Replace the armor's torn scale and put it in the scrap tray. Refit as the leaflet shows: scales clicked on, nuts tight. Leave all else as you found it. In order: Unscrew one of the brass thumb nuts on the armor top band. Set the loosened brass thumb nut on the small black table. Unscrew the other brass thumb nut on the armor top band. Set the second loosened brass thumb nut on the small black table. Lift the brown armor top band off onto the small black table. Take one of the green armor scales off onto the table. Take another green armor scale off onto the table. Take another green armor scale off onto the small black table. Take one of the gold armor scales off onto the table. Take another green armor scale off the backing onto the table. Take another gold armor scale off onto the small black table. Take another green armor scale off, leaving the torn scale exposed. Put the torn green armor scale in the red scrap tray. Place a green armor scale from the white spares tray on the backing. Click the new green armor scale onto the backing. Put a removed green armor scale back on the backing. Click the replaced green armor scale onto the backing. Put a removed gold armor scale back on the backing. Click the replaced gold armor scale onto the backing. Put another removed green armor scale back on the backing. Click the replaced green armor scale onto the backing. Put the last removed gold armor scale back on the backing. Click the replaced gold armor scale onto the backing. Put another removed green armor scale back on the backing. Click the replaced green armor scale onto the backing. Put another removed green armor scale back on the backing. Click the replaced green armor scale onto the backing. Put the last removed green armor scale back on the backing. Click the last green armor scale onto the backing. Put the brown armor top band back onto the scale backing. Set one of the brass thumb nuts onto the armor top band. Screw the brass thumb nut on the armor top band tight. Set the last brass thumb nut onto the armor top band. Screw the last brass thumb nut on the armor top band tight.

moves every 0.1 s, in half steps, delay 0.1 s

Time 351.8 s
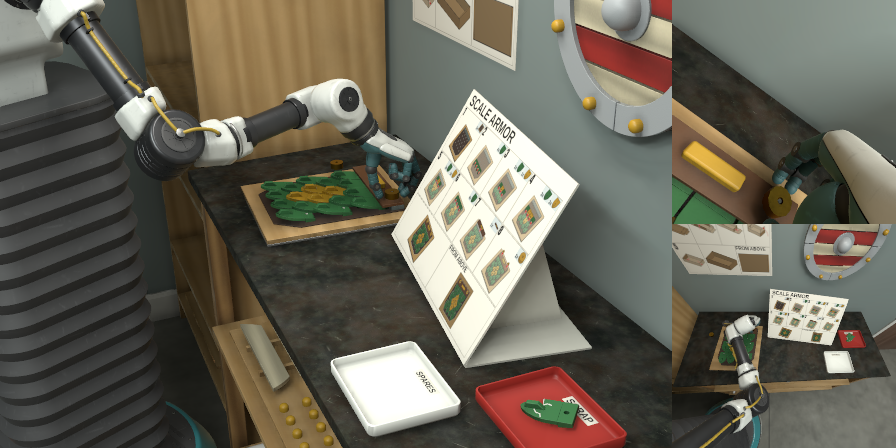C526 R516675644500600499590500544030t515524624i524570625m506569625r490540561l478540556e424626593

R500496502502422500500t500505500i500495500m500496500
R500496502502450500500t500504500i500499500m500501500
Rt499501500i500499500m500499500
Rt500505498i499498499m500497499r500500499l501500499
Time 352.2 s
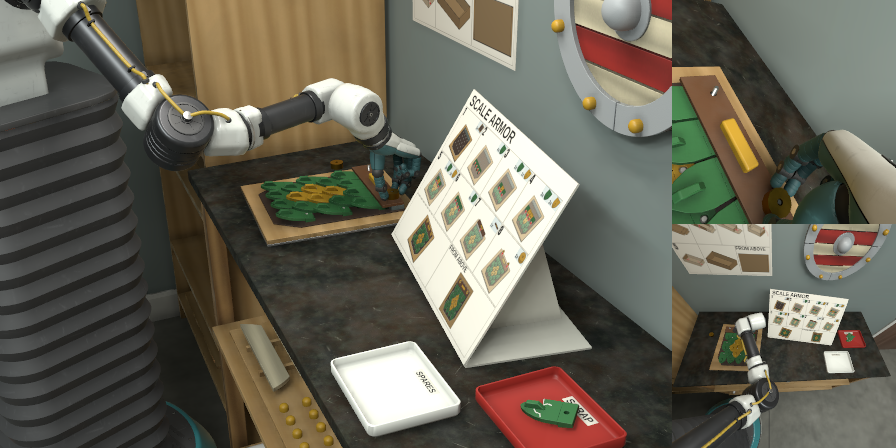C526 R516675644501600500568500574023t516528625i524566625m506567625r490540566l478539559e429621589

R498496500502502500500t500509497i499495498m500495498r500500497l501500497
R500496500500504500500t500505498i499498499m500497499
R500496502500508500500t500505499i500498500m500497499r500500497
R500496502500532500500t500506499m500496499r500500497l501500498
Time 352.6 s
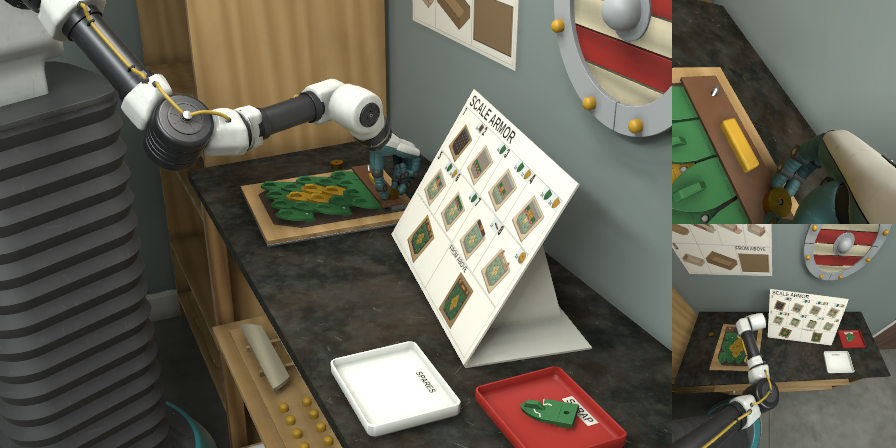C526 R516675644500600500570500572021t515529624i523564625m507566625r490540563l479539557e429621589

R498496500500560500500l501501498
R498496500500580500500r500500497l500501498
R498496502500590500500t501508498i499497499m499496499r500500497l500500498
R498496502500598500500l500500498
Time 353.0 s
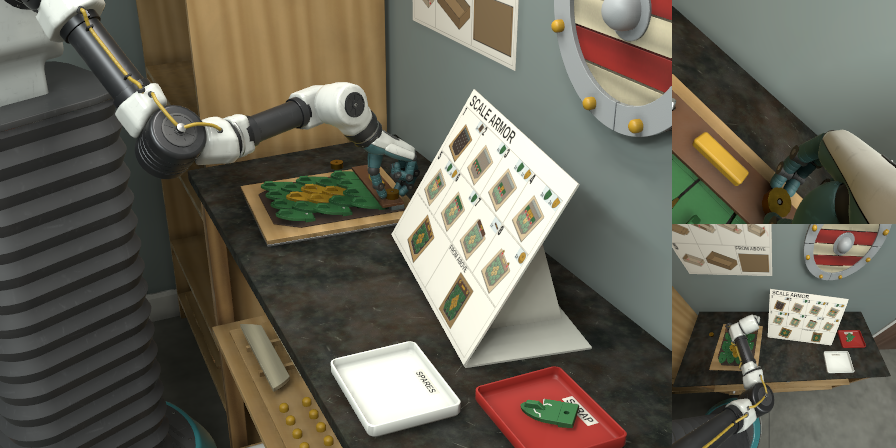C526 R516675644500600501595500530021t515529624i524564625m507566625r490540560l479540554e423628595

R498498502498602500500t501508498m499495498r500501497l500501498
R500498500498602500500t501509498i499496499m500494498
R500496500498600500500t502510498l500501499
R498496500498602500500i499495499r499501499l500501499
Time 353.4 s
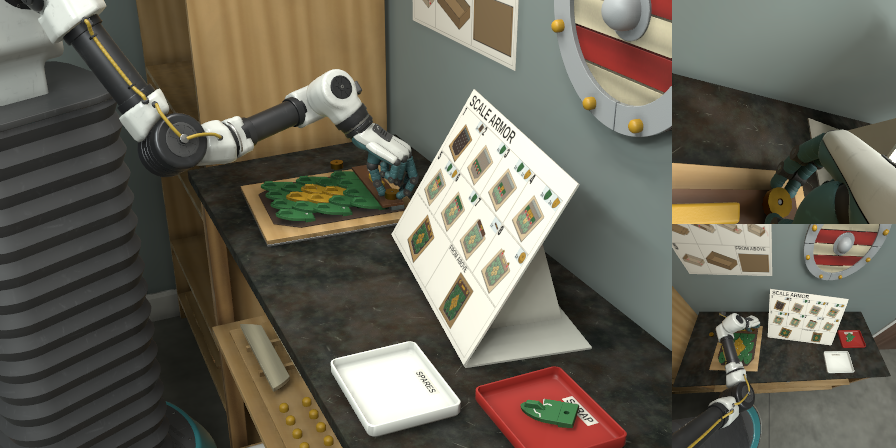C526 R516675644500600501592500461020t513529624i523564625m506563625r491541557l479541552e422635615

R498496502500602500500t505511497m500497499
R498496504500584500500
R500496502498548500500t507510498r500501499
R500496502t509510498
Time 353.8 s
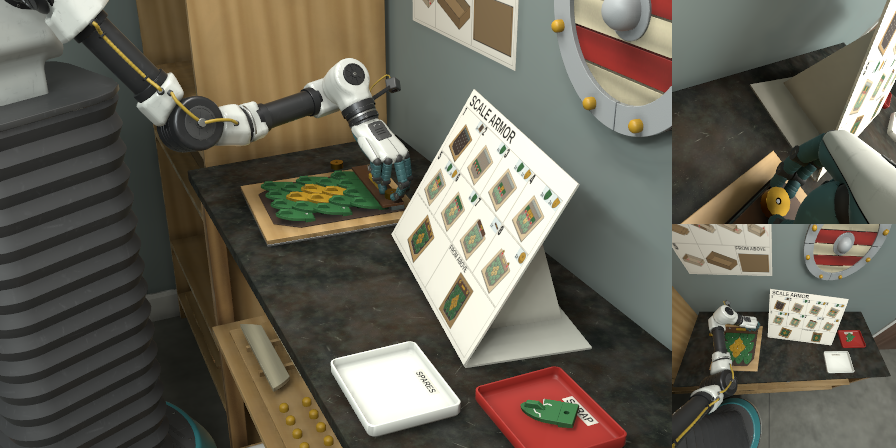C526 R516675644501600501559500419019t510530624i524564625m506564625r490542557l478542551e426632629

hold
Rt511510498r500501499
R500496502502504502500t511512497i499494498m500495498r500501500
R500496502502536502500t512517495i498492497m500493497
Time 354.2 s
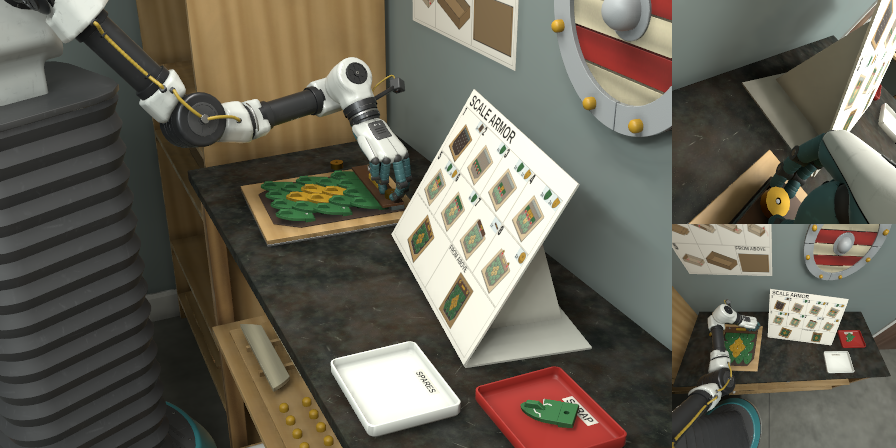C526 R516675644501600500556499417019t510530624i524564625m506564625r490543556l478542551e427631631

R500496502500572500500i498491497
R500496504500566500500t512518495
R500496504500534500500t513518494m499494498
R500496500
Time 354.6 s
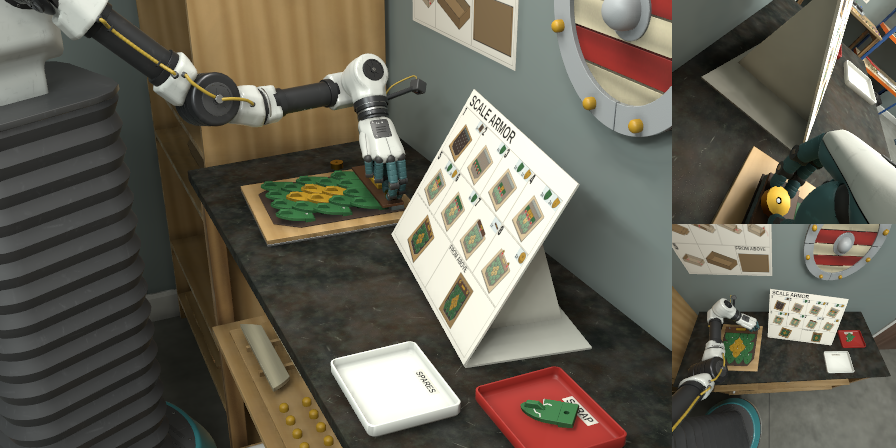C526 R516675644500600500523500403019t514530624i524564625m506564624r490543556l478542551e433624640

Rt507516494
hold
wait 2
R498496498t505516495
hold
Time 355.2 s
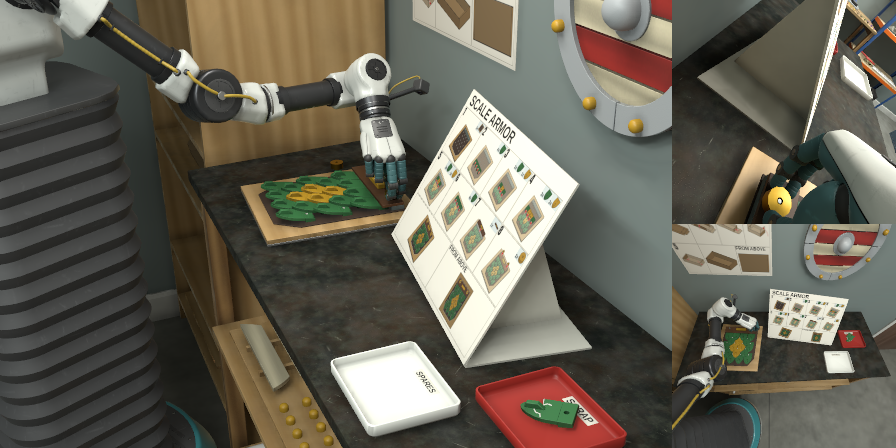C526 R516675644500600500522500402019t517530624i524564625m505564625r490543556l478542551e434623641

hold
R500496500t503510498i499495499m500496499
R500494500500500500500t501502500i500499500m500499500
R496478504500494500500t500499500i500502500m500502500
R494462510500484500500t501497500i500504500m500504500
R486462526500462498500t500492500i500508500m500508500r500499501l500499501
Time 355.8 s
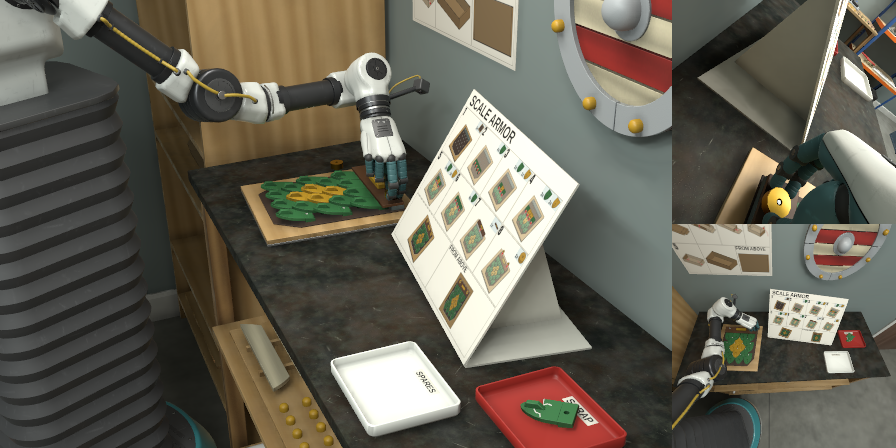C526 R516673644500600500524500403021t517529624i524565625m505566625r490543556l478542551e433624640

R478476540500440500500t499491500i500508500m501508500r500500503l500499504
R472490548500428500500r500499504l500499503
R474492550500424500500t499497500m501502500r500499503l501499506
R474496548500424500500r500497504
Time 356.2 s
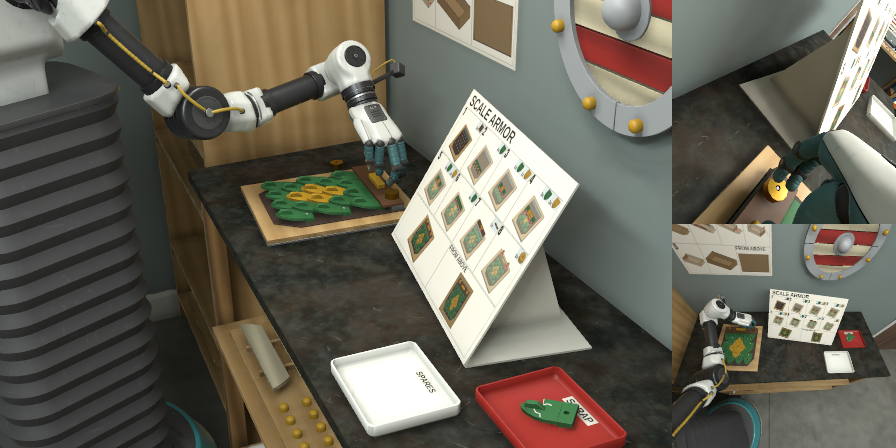C526 R513669651500600500556500417037t516521624i524573625m506573625r490542559l478541554e427631636

R476496548500424500500r500498504
R476498548502426500500r500498503l500500502
R476498548502424500500r500500502
R474496548500424500500r500500502l500499501
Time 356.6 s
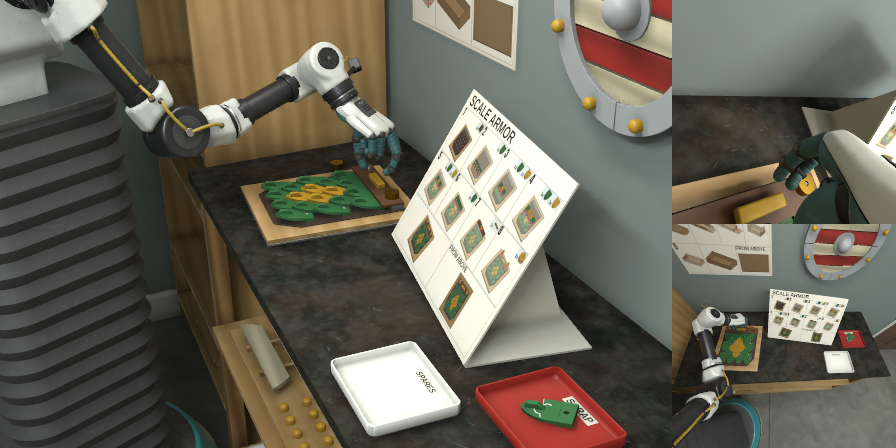C526 R508668662500600500593500464039t515520624i524574625m506574625r490539564l479540559e417638629

R474496548500424500500
R476496550502424500500
R476498548502424500500r500501501
R476496548502426500500
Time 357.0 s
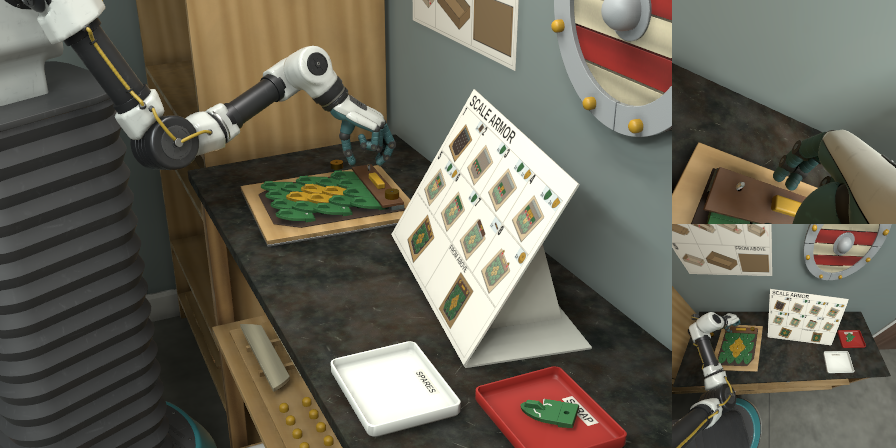C526 R504668672500600500599500517039t515520624i524574625m506574625r490540565l479539560e414639624

R476498548502426500500
R476500550502424500500
R478502548500424500500
R478504548500426500500
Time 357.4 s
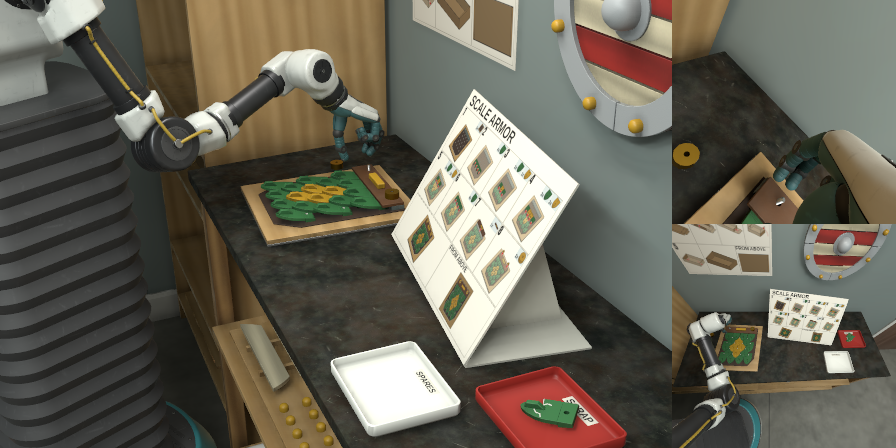C526 R499669681500600500580500559039t515520624i524574625m506574625r490540566l479539560e416639622

R476506548500424500500
R476508548502424502500
R476508548502424502500
R476508550500424502500
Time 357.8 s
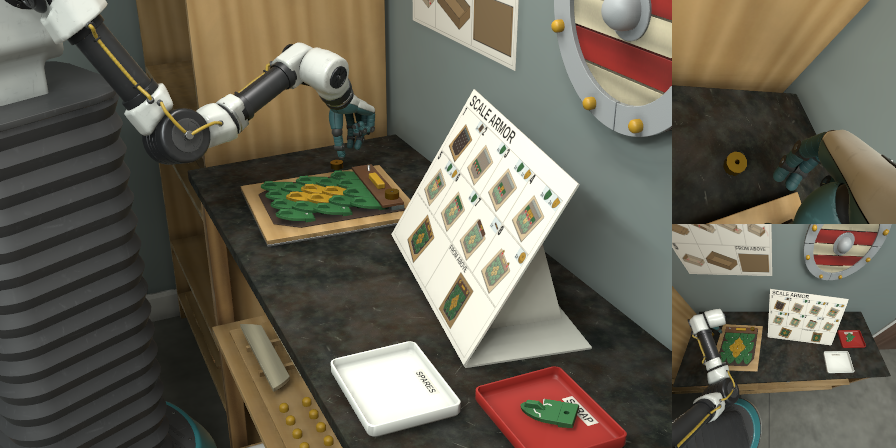C526 R495671690501600500540500592039t515520624i524574625m506574625r490540566l479539560e421636626

R476510550500426500500
R478514546500430500500
R480518538500438500500
R486510524502460500500
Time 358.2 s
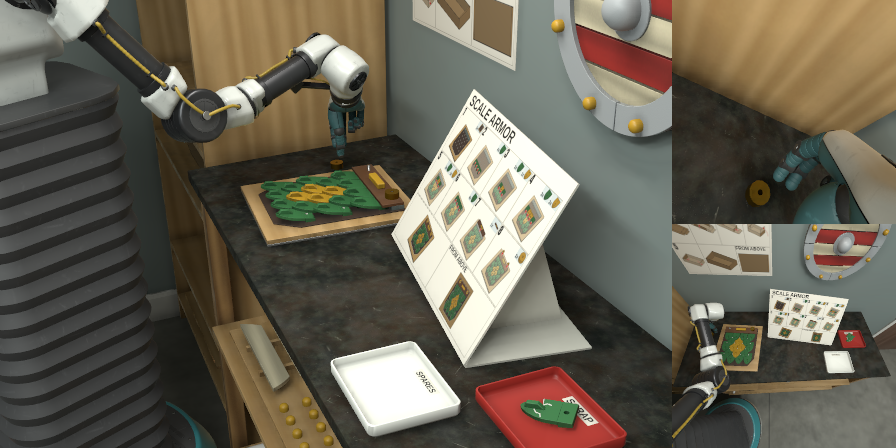C526 R491674700500600500489500599039t515520624i524574625m506574625r490540566l479539560e428630638

R492500508
hold
hold
hold
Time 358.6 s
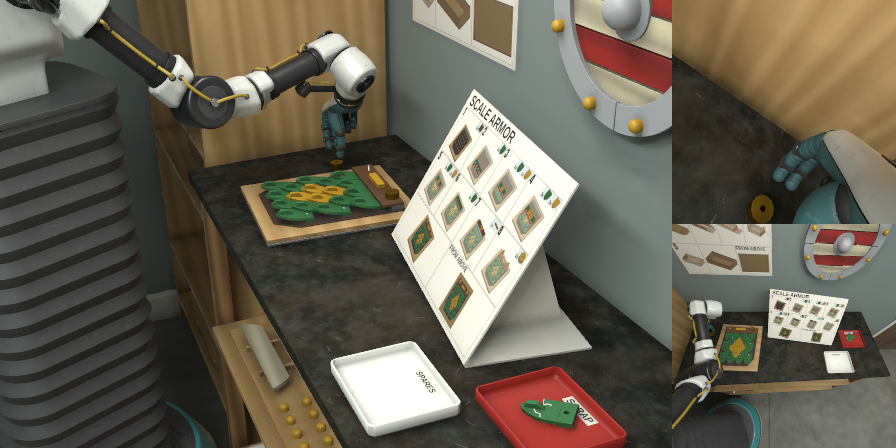C526 R489675703500600501471499596039t515520624i524574625m506574625r490540566l479539560e430627643

R498510500498502500500
R496524498
R496532498
R496528498
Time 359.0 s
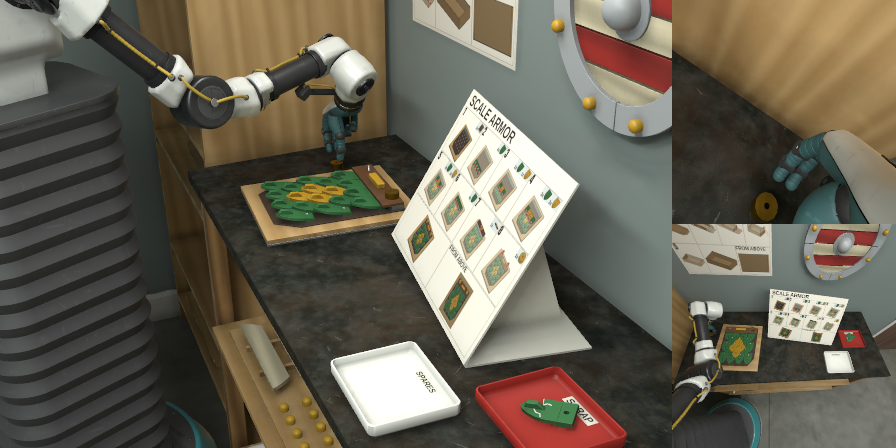C526 R489678703500600500472500596039t515520624i524574625m506574625r490540566l479539560e430627643

R498518500
R498508500
R498502500
R496498500
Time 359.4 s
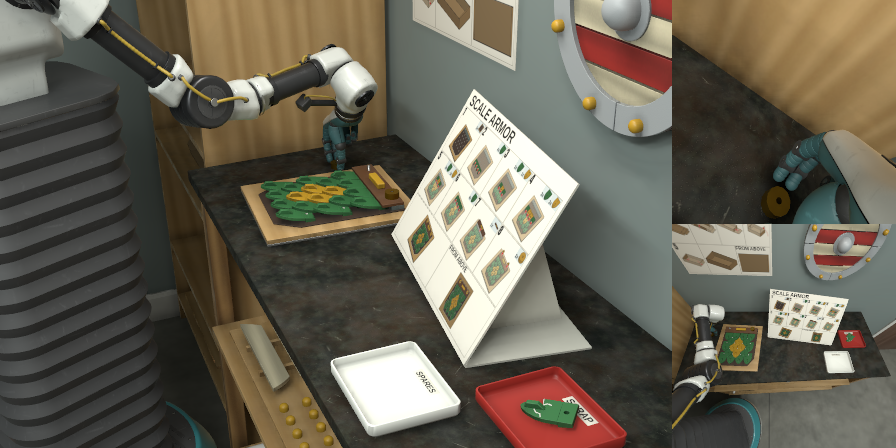C526 R490683703500600500472500596039t515520624i524574625m506574625r490540566l479539560e430626644

hold
Rt500505500i500496500m500496500
hold
Rm500495500
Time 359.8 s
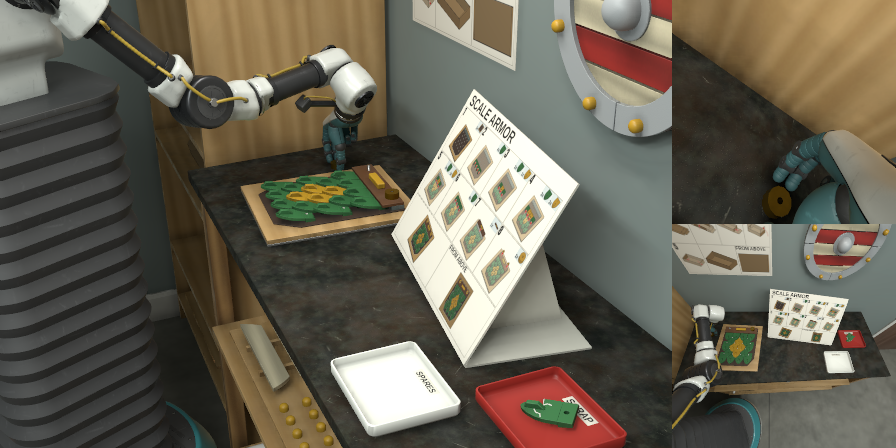C526 R489683703500600500472500596035t515522624i524572625m506572625r490540566l479539560e429627644

Rt499504500i500496500m500495500
Rt499504500i500496500
Ri500496500m500495500
Rt500504500i500496500m500495500
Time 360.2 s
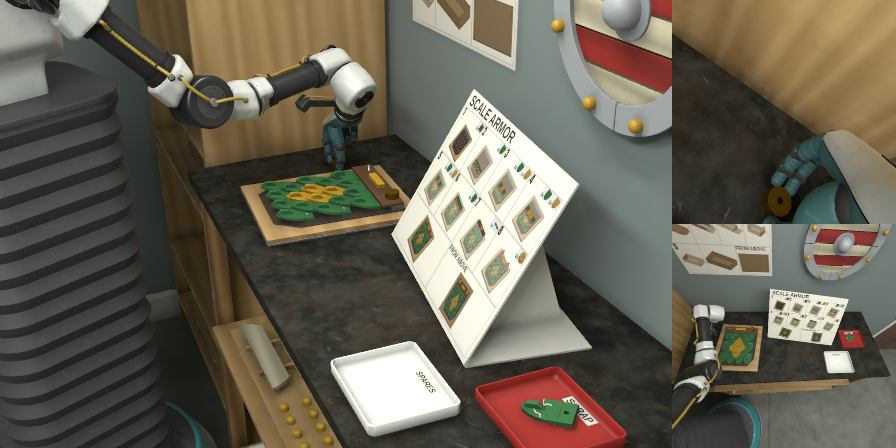C526 R489683703500600500472500596025t515526624i524567625m506566625r490540566l479539560e429627644

Rt500504500i500496500m500495500
Rt500499500i500496500m500501500
Rt500503499i499500500m500499499
Rt501508498i499499499m500497498r500500498l500501499
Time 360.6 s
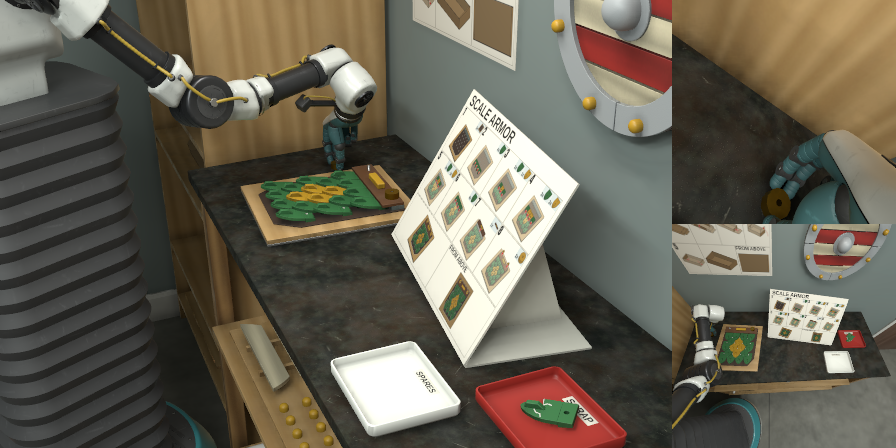C526 R489683703500600500472500596023t515526625i524564625m506564625r490540566l479539560e429627644

Rt501512497i499497499m500495498r500500497l501500497
Rt501509498i500497499m500496499
R498494500r500500497l501501497
Ri499496499r500500497l501500497
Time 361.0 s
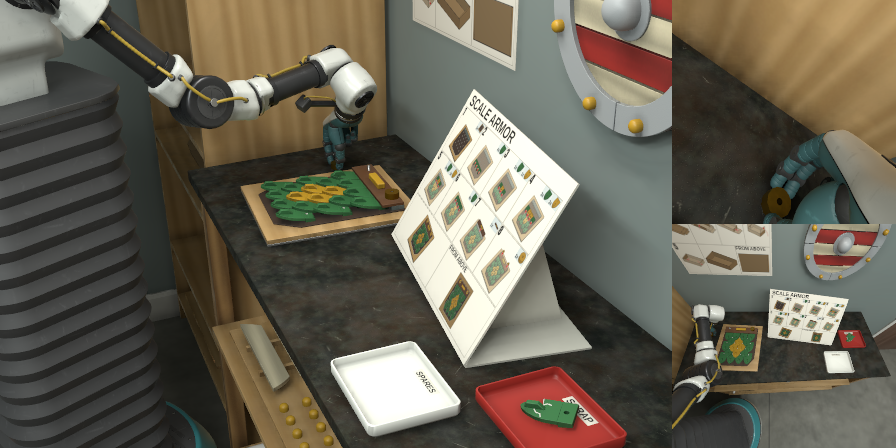C526 R489683703500600500472500596021t515529624i524565625m506564625r490540563l479539557e429627644

R498490500i499496499
R496488500m500495498r500500497l500500498
R496482500l500500498
R496476500r499500497
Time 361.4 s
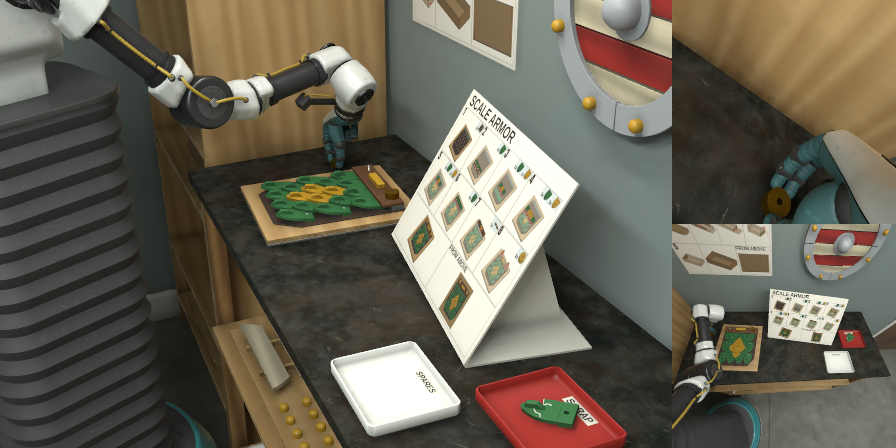C526 R489682703500600500472500596020t515529624i523565625m507564625r491540559l479540554e429627643

R498472500t500509498r499501498l500501498
R498472500
R498476500r500501499
R498480500i500495499r500501499l500501499
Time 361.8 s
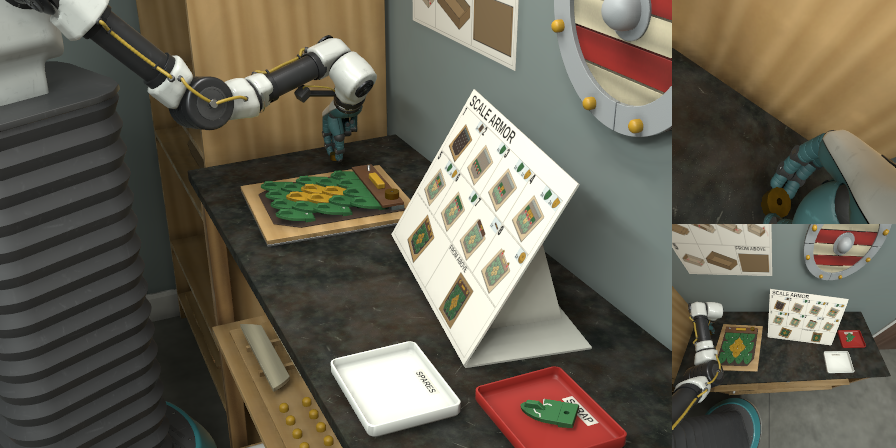C526 R489677703500600500472500596020t515529624i523565625m507564625r490541558l479540552e430627643

R498486500
Rt501510498m499495498r500501499l500501499
Rr500501499
hold
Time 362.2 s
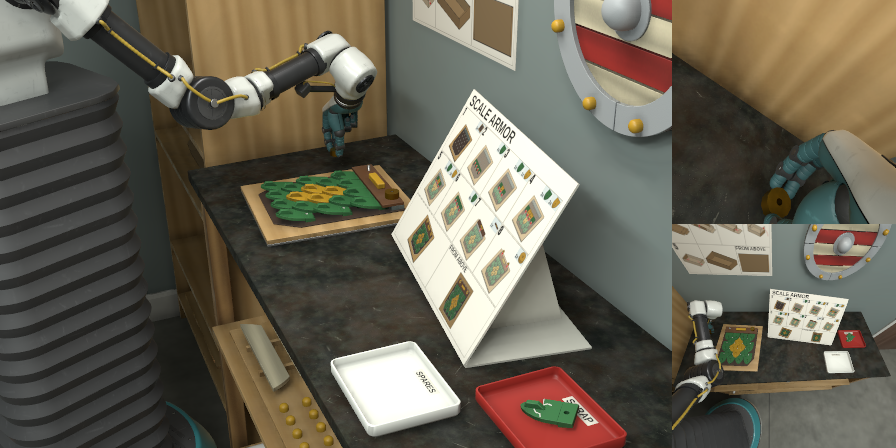C526 R490676703500600500472500596020t515529624i524564625m506563625r490542557l478542551e430627643

R496496500t501510497r500501499
R502490490
R514478474498498500500
R530470452498496500500
